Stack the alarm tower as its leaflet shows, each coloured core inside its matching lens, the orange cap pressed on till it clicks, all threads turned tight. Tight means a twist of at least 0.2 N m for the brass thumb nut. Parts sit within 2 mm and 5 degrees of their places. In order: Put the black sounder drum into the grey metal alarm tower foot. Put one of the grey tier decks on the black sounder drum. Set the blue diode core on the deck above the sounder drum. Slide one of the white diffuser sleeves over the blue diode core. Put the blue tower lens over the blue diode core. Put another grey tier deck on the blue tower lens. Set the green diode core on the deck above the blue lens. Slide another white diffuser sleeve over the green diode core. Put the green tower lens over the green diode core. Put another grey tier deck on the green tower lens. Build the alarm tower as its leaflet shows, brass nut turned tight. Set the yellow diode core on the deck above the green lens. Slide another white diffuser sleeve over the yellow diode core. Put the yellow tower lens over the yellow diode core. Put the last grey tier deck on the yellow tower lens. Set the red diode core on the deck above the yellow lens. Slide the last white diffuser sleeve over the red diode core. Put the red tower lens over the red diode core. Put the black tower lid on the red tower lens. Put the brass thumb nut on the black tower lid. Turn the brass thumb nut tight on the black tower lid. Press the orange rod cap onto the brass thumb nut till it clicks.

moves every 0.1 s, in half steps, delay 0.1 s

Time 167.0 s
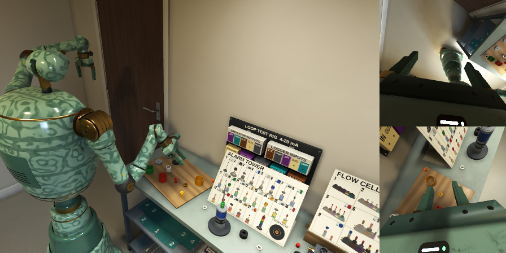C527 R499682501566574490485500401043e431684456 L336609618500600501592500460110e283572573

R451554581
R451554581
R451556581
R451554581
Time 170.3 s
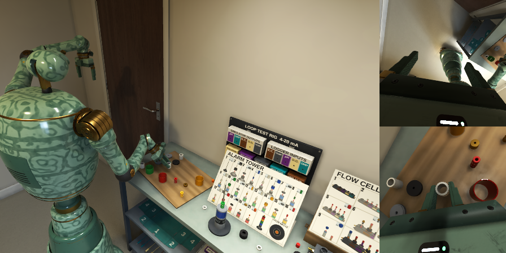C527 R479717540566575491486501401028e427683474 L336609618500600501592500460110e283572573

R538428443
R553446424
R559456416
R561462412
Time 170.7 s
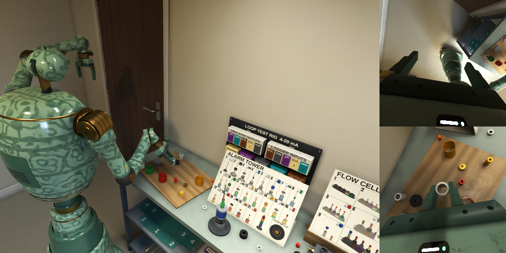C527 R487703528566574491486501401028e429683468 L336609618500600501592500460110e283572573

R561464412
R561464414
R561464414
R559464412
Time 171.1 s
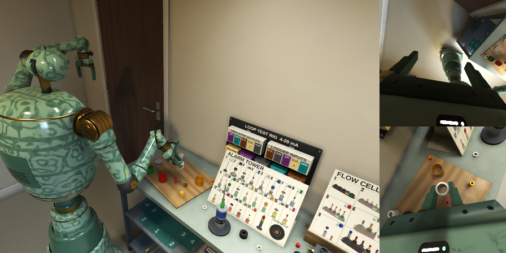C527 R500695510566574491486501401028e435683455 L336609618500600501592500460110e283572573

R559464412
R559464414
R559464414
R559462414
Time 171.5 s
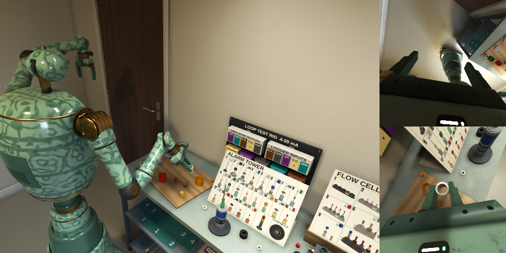C527 R512688491566574491486501401028e440679442 L336609618500600501592500460110e283572573

R559458414
R557454416
R555446418
R551438425
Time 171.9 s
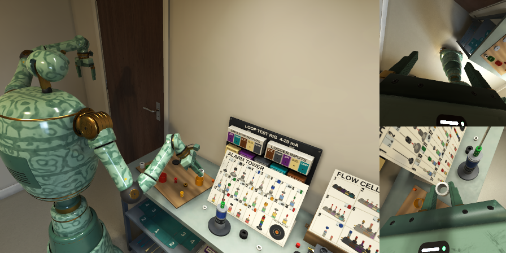C527 R524679474566574491486501401028e446673431 L337609618500600501592500460110e283572573

R548430429
R544422435
R542418439
R542418439e542466501
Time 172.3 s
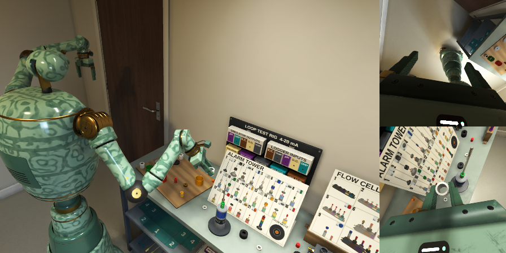C527 R534664459566574491486501401028e452667426 L336609618500600501592500460110e283572573

R544424437e540466501
R548450431
R548480429
R535508448
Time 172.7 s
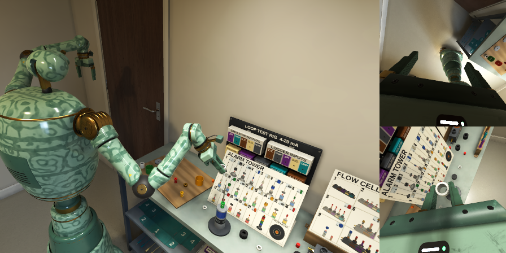C527 R544651446566575491486501401028e460660425 L336609618500600501592500460110e283572573

R518524471
R505520492
hold
R498500500
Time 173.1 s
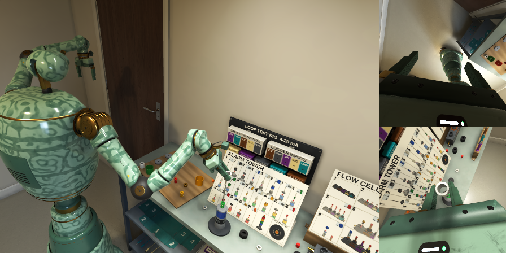C527 R548654440566574491486501401028e459659422 L336609618500600501592500460110e283572573

hold
hold
hold
R498516500
R498534502
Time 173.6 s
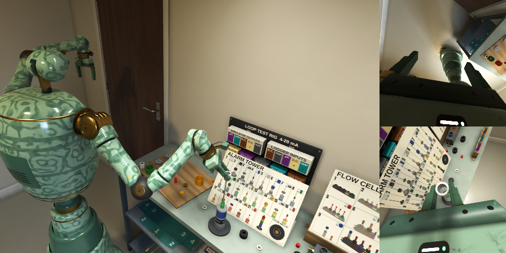C527 R548654440566574491486501401028e459659422 L337609618500600501592500460110e283572573

R498556500
R500574498
R500582498
R498582500e466524498
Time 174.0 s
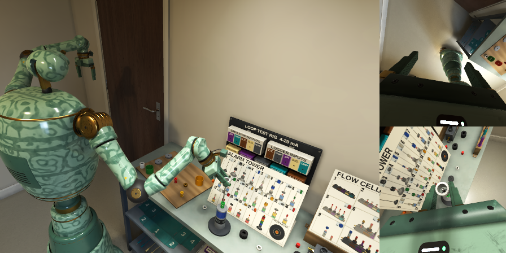C527 R547665440566574491486500401028e454663421 L337609618500600501592500460110e283572573

R498582500e468524502
R498580500
R498562498
R498544498
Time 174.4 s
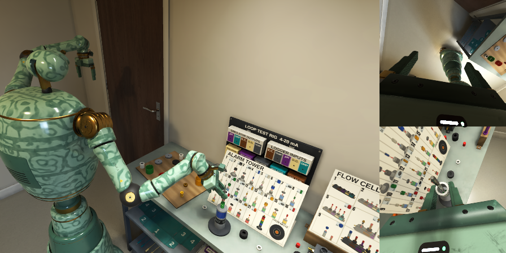C527 R548683441566574491486501401028e447667421 L337609618500600501592500460110e283572573

R498534500
R498532500
R500530500
R500530500
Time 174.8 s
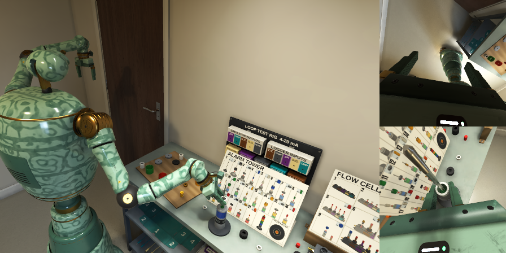C527 R547691441566574491486501401028e445668420 L336609618500600501592500460110e283572573

R498518500
R498506498
hold
hold
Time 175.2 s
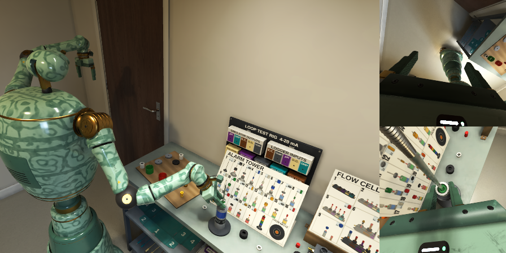C527 R547696441566574491486501401028e444669420 L337609618500600501592500460110e283572573

R500502500
R502504500
hold
R500500500498500500515
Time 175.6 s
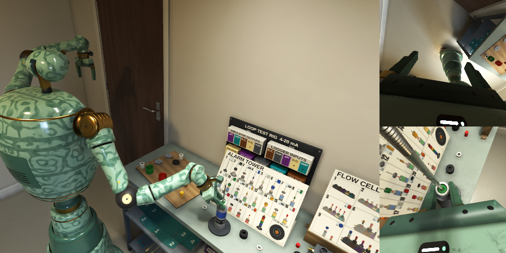C527 R548696440566574491486501401028e444669420 L336609618500600501592500460110e283572573

hold
hold
hold
R496498500
R484494503
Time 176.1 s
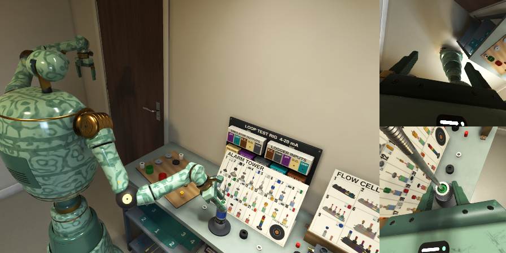C527 R548696441566574490486500401043e444669420 L337609618500600501592500460110e283572573

R468486504e476512500
R443472512e460520499
R423460521502498502521e452522499
R432444540500496502500e475518510
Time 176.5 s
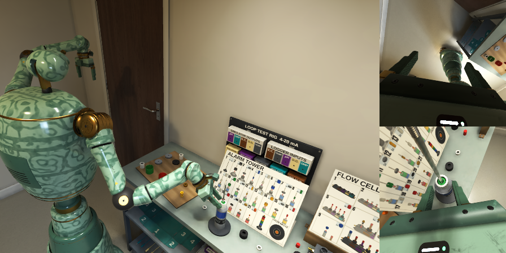C527 R541693442566574490486500401043e439671420 L337609618500600501592500460110e283572573

R456430561500494500500e506510526
R473422572500494500500e531506540
R479420578500492502500e543504551
R477424580500492502500
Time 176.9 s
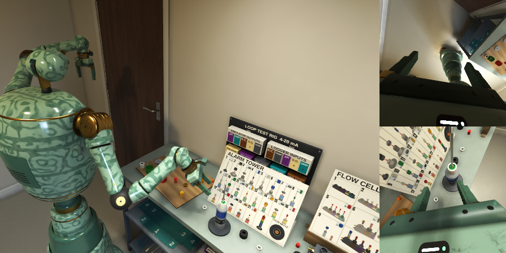C527 R530680453567574493489500401064e438674424 L336609618500600501592500460110e283571573

R469430584500492500500
R457448587500492500500
R446466590500492500500
R433492584500492500500
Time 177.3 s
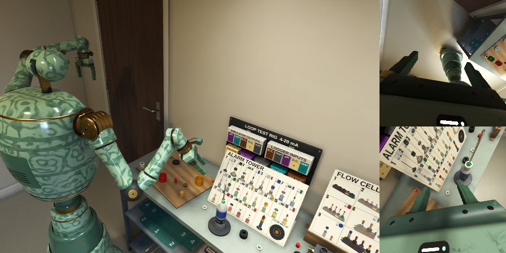C527 R523666470567574497495500400064e446675438 L337609618500600501592500460110e283572573

R425516579
R423536573500496502500
R422546567500496502500
R422550563500496502500
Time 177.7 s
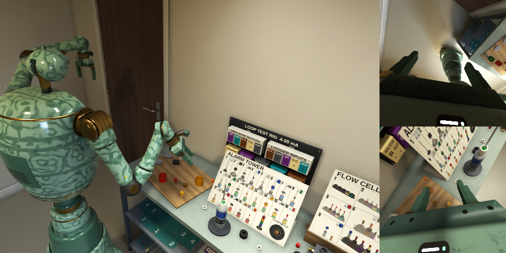C527 R508668487567574499499500400064e440680448 L336609618500600501592500460110e283572573

R422550561502496500500
R422552561502496500500
R422552561500496502500
R422550561500496502500
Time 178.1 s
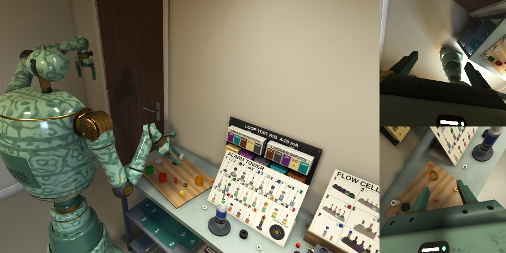C527 R492679500567574501502500400064e430683448 L336609618500600501592500460110e283572573

R422550561500496500500
R422550561500496500500
R422550561500496502500
R422550563502496502500
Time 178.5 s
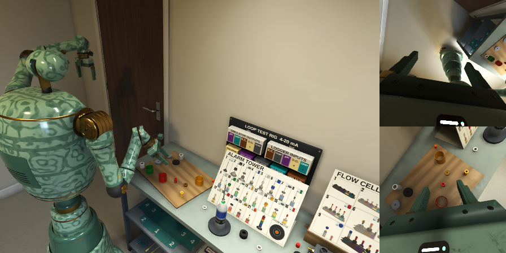C527 R475689513567574502504499400064e423685451 L336609618500600501592500460110e283572573

R422550563502496500500
R422550561500496500500
R424550559500496502500
R429554557500496502500
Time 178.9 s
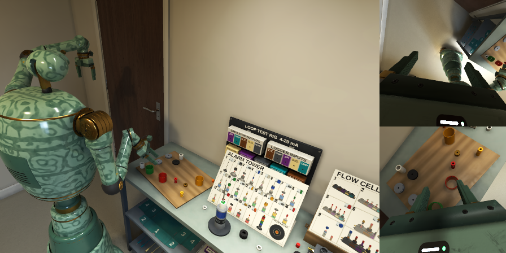C527 R459700526567574504506500400064e416686457 L336609618500600501592500460110e283572573

R439556550500496502500
R464550532
R489540515502498500500
R500524502
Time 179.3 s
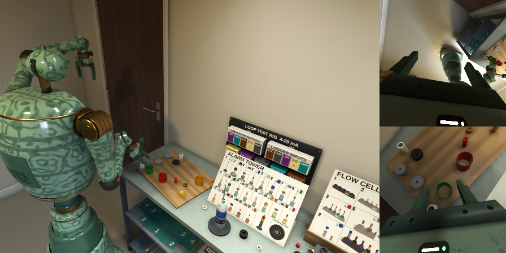C527 R447711537567574505508499400064e412686463 L336609618500600501592500460110e283572573

hold
hold
R500498500
R502500500
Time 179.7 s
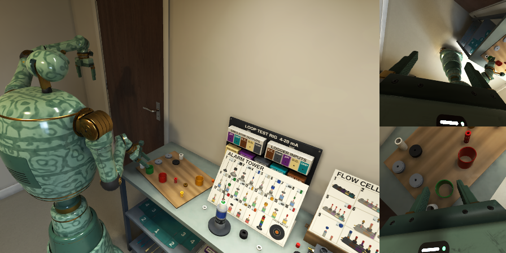C527 R447714537567574506509500400064e413686462 L336609618500600501592500460110e283572573

R506508500
R510520499
R512536501
R510548499
